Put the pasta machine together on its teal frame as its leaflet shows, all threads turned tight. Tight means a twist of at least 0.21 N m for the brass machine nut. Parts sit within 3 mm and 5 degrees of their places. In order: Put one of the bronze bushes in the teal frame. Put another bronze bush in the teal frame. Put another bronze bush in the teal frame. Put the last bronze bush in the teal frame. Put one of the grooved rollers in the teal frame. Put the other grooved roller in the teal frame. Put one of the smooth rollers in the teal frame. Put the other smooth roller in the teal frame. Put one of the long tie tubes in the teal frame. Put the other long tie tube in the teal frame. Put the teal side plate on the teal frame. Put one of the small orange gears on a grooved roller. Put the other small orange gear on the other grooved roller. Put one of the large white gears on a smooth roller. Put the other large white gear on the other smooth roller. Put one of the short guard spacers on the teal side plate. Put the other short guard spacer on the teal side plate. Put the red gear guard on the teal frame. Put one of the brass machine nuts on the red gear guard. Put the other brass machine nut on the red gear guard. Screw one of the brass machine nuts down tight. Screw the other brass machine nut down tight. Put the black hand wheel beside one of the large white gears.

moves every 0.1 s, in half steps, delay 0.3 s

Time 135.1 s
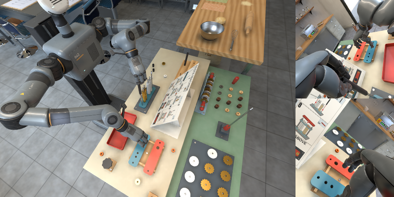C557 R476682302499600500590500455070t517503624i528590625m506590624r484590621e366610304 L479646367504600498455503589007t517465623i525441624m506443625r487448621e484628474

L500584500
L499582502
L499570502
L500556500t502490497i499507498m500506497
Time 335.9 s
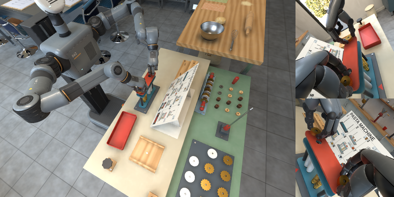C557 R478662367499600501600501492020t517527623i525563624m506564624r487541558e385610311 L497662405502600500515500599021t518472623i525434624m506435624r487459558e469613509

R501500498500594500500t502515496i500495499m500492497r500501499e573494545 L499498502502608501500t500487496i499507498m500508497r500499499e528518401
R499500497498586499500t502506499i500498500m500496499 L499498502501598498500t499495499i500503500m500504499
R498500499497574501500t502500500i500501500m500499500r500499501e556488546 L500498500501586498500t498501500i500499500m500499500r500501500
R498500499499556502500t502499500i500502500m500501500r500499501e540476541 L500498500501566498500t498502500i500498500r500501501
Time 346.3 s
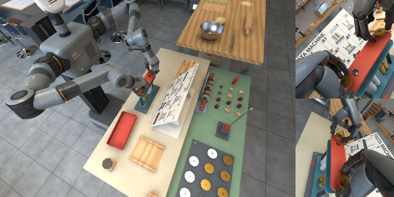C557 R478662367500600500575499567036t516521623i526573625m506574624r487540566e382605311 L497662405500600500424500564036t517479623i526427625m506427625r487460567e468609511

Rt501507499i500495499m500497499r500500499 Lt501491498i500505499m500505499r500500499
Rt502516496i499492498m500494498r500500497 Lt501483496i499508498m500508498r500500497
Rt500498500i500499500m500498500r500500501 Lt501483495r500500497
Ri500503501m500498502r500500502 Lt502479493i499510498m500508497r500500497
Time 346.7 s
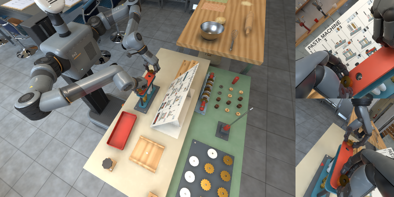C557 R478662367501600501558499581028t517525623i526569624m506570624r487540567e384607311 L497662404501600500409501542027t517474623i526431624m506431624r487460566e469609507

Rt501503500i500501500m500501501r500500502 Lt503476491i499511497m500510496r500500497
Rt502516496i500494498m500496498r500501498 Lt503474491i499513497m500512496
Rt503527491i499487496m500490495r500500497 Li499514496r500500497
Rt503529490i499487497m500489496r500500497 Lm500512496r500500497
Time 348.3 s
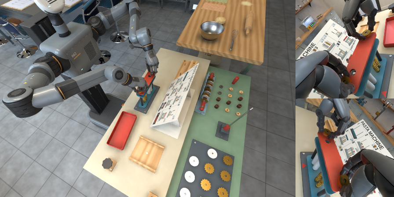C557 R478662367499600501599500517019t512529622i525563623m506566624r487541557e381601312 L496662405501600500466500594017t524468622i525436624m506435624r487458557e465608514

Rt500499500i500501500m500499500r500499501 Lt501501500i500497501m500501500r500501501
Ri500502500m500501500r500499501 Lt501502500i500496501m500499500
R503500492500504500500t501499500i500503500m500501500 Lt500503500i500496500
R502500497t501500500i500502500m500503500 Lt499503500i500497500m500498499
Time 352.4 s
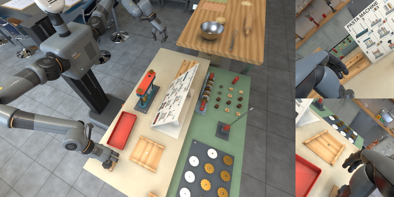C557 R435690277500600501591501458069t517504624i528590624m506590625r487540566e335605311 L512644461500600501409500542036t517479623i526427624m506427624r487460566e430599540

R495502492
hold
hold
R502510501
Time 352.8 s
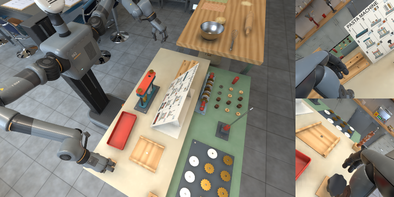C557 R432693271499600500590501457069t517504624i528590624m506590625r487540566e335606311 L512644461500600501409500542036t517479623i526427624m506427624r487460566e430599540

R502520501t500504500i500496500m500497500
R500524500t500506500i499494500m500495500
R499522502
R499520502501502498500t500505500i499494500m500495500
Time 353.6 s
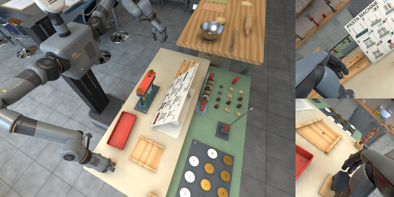C557 R432699271500600501590500456056t517511624i527582624m506584625r487540566e338608310 L512644462500600501409500542036t517479623i526427624m506427624r487460566e430599540

Rt500507500i500496500m500496500r500500497
Rt500512499i500494500m500494499r500500497
Rt501512499i500494500m500494499r500500497
Rt501513498i499492499m500493498r500500497
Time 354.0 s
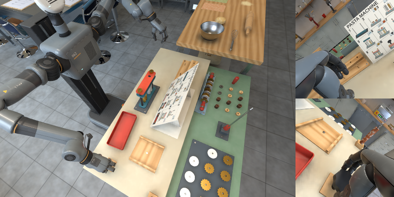C557 R432700271500600501590501457050t517513624i527580625m506581625r487540565e338608310 L512644462500600501409500542036t517479623i526427624m506427624r487460566e430599540

Rm500493499
Rt501513498r500500497
hold
R500498500r500501497
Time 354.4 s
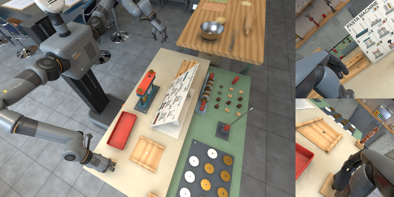C557 R432700271500600501590501457048t516514623i526578625m506579624r487540561e338608310 L512644462500600501409500542036t517479623i526427624m506427624r487460566e430599540

R500492500
R500484500
R500480500r500501499
R500480500
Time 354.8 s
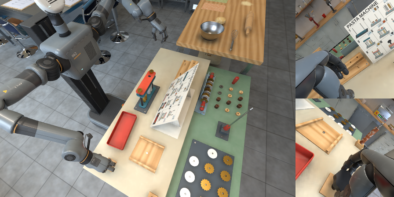C557 R432699271500600500590501457048t516514623i526578625m506579625r487541558e338608310 L512644461500600501409500542036t517479623i526427624m506427624r487460566e430599540

R500482500
R500482500
R500480500
R501480503
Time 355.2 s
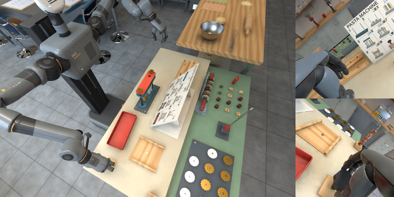C557 R432695271500600500590500457048t516514623i526578625m506579625r487542557e336607311 L512644462500600501409500542036t517479623i526427624m506427624r487460566e430599540

R504480512
R510480521
R518474538
R527466553
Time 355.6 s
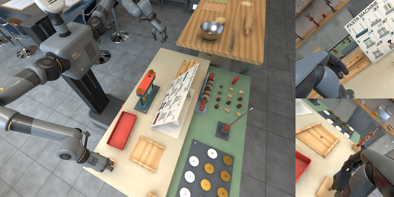C557 R433691272500600500590500457048t516514623i526578625m506579625r487542557e335605311 L512644461500600501409500542036t517479623i526427624m506427624r487460566e430599540

R533456567
R536450576
R539448583
R541450584
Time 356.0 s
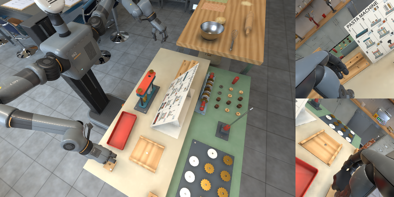C557 R438684283500600500590500457048t516514623i526578625m506579625r487542557e334604312 L512644461500600501409500542036t517479623i526427624m506427624r487460566e430599540

R539450583
R540450581
R540450581
R539450583
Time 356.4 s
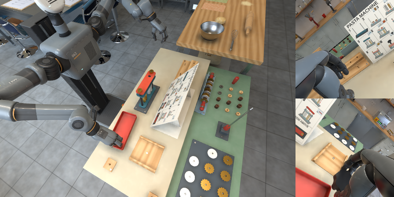C557 R447672301500600500590500457048t516514623i526578625m506579625r487542557e337604311 L512644462500600501409500542036t517479623i526427624m506427624r487460566e430599540

R538452584t502514499r500501499e546490492
R539454583
R541454584
R541456584
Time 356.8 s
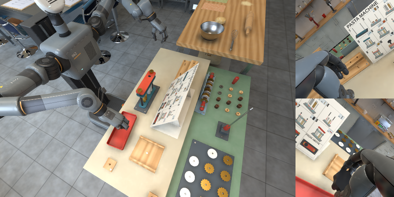C557 R456662319500600500590501457048t516514623i526578625m506579625r486542557e345603309 L512644461500600501409500542036t517479623i526427624m506427624r487460566e430599540

R543458585
R540462585
R540464588e579482513
R542466589e584478521
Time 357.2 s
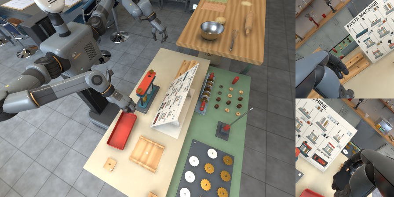C557 R465652338500600500590501457048t517514624i526578625m506579625r486543556e360601308 L512644461500600501409500542036t517479623i526427624m506427624r487460566e430599540

R542474589
R543480592
R543488592499500497500
R544496593e587490547
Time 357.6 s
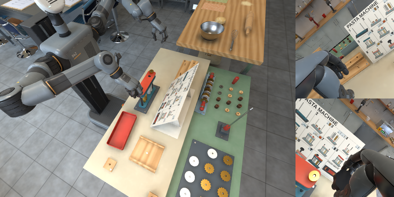C557 R474645358499600501590501457048t517514624i526578625m506579625r486543556e379598312 L512644462500600501409500542036t517479623i526427624m506427624r487460566e430599540

R543508592e582492553
R541516591e577496557
R540520585
R534518577
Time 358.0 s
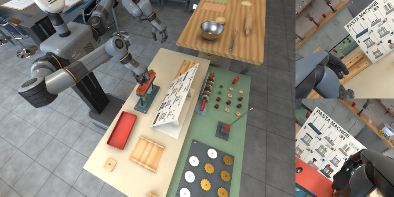C557 R484644378500600500590500457048t517514624i526578625m506579625r486543556e398596322 L512644462500600501409500542036t517479623i526427624m506427624r487460566e430599540

R526516560
R519514541
R510514521
R503514509
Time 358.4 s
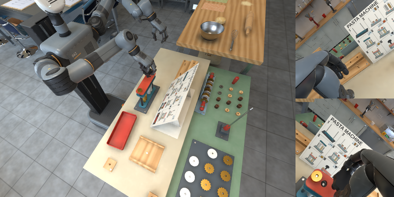C557 R492648395500600500590500457048t517514624i526578625m506579625r486543556e412597334 L512644462500600501409500542036t517479623i526427624m506427624r487460566e430599540

R501508503500502500500
hold
hold
R498504499
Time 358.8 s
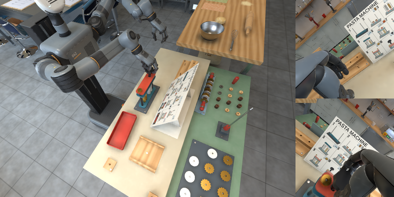C557 R493651398500600501590500456048t517514624i526578625m506579625r486543556e414598337 L512644461500600501409500542036t517479623i526427624m506427624r487460566e430599540

R497506498497498501500
R499508497
R500506500
R500506500
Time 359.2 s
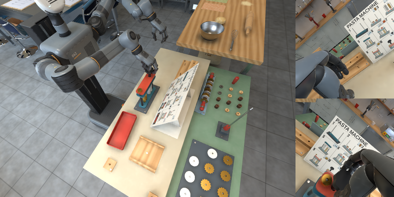C557 R493652398500600500590500456048t517514624i526578625m506579625r486543556e414599336 L512644462500600501409500542036t517479623i526427624m506427624r487460566e430599540

R500506500
R498504499
hold
R500500500
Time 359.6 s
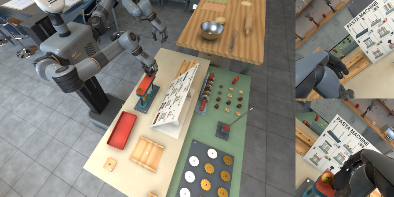C557 R493653398499600499590500457048t517514624i526578625m506579625r486543556e415599336 L512644462500600501409500542036t517479623i526427624m506427624r487460566e430599540

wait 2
R500502500
R500506500
R498510499
R498508499
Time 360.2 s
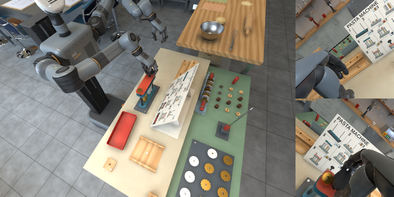C557 R493654398500600499590500457048t517514624i526578625m506579625r486543556e415599336 L512644462500600501409500542036t517479623i526427624m506427624r487460566e430599540

R500504500
hold
hold
hold
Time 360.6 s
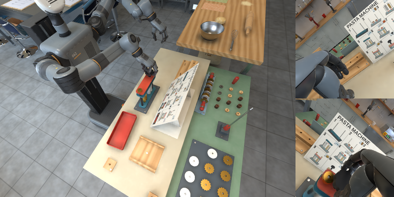C557 R493656398500600499590500457048t517514624i526578625m506579625r486543556e415600336 L512644462500600501409500542036t517479623i526427624m506427624r487460566e430599540

R498504499
R498510499t501510499i500495500m500496500
R500510500t500503500i500498500m500498500
R500508500t500499500i500501500m500501500
R500504500t500499500i500501500
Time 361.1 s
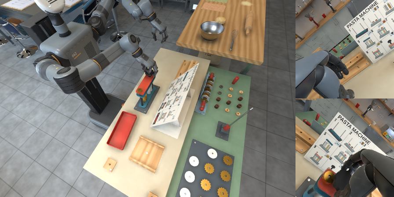C557 R493657398499600499590500457048t517514624i526579625m506579625r486543556e415601336 L512644462500600501409500542036t517479623i526427624m506427624r487460566e430599540

R500502500t500498500i500502500m500502500
Rt500498500i500502500m500503500
Rt500494500i501505500m500506500r500499502
Rt500495500m500504500r500499505
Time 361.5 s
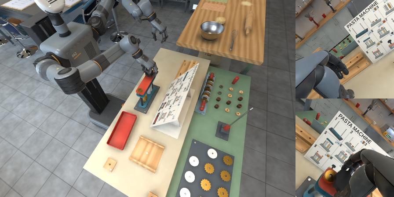C557 R493658398500600499590500457052t517512624i527580625m506581625r486543556e415601336 L512644462500600501409500542036t517479623i526427624m506427624r487460566e430599540

Rt500497500i500504500r500499505
Rr500499505
Rr500499505
Rr500499504
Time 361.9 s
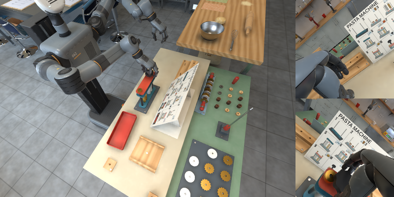C557 R493658398499600499590500457061t517507624i527585625m506586625r487542560e415602336 L512644462500600501409500542036t517479623i526427624m506427624r487460566e430599540

Rr500499503
hold
hold
R500492500r500500501e497490501
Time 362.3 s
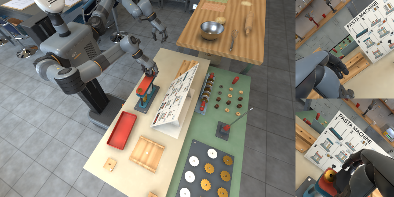C557 R493658398499600499590500457062t517507624i527586625m506586625r487540566e415602336 L512644462500600501409500542036t517479623i526427624m506427624r487460566e430599540

R498484499
R498478496 L500500500
R495478492500502500500
R493480481502506501500
R490482467502508501500
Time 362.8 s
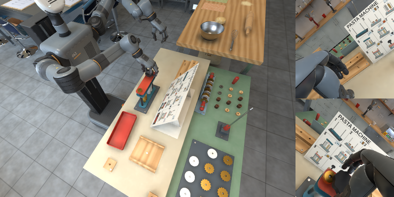C557 R493656397500600499590500457062t517507624i527586625m506586625r487540567e414599336 L512644462500600501409500542036t517479623i526427624m506427624r487460566e430599540

R481482449500510500500
R469480434500512500500
R460482422500510500500e440488449
R454486413500506500500e427490443
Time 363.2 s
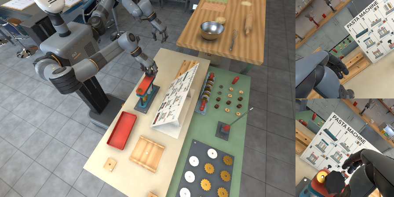C557 R491651392499600500588501452062t517507624i527586625m506586625r487540567e410598332 L512644462500600501409500542036t517479623i526427624m506427624r487460566e430599540

R452488409e420498443
R449490410502502501500e414500449
R449490410502504501500e411500457
R450490412499504502500e411500464
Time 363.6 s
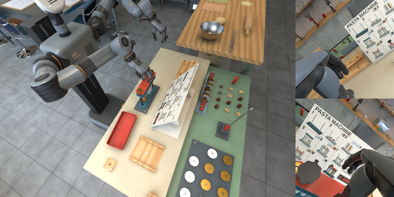C557 R482648374500600500585500447062t517507624i527586625m506586625r487540567e395597320 L512644462500600501409500542036t517479623i526427624m506427624r487460566e430599540

R453490417499504502500
R459492428500506500500
R468494443500506500500
R477496461
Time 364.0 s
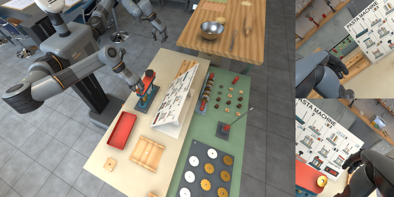C557 R471646355500600500584500445062t517507624i527586625m506586625r487540567e375597311 L512644461500600501409500542036t517479623i526427624m506427624r487460566e430598540

R490498482
R499500494
hold
hold
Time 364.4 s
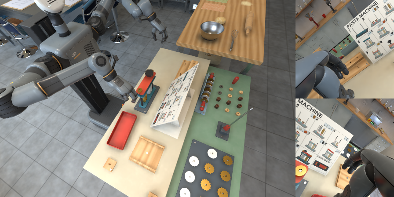C557 R464645344500600500582500443062t517507624i527586625m506586625r487540567e366598310 L512644461500600501409500542036t517479623i526427624m506427624r487460566e430598540

hold
hold
hold
hold
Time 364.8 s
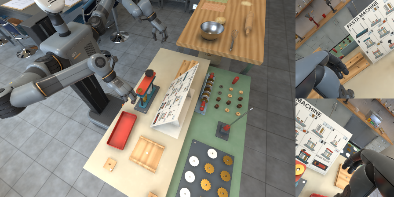C557 R465645344500600500582500443062t517507624i527586625m506586625r487540567e366598310 L512644462500600501409500542036t517479623i526427624m506427624r487460566e430598540

hold
hold
hold
hold
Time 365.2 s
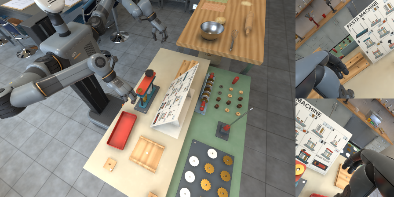C557 R465645344500600500582500443062t517507624i527586625m506586625r487540567e366598310 L512644462500600501409500542036t517479623i526427624m506427624r487460566e430598540

hold
hold
hold
hold
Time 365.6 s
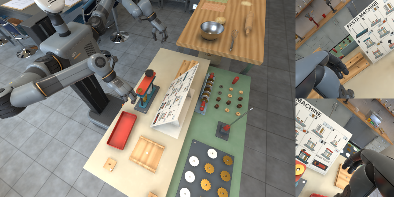C557 R465645344500600500582500443062t517507624i527586625m506586625r487540567e366598310 L512644462500600501409500542036t517479623i526427624m506427624r487460566e430598540

done
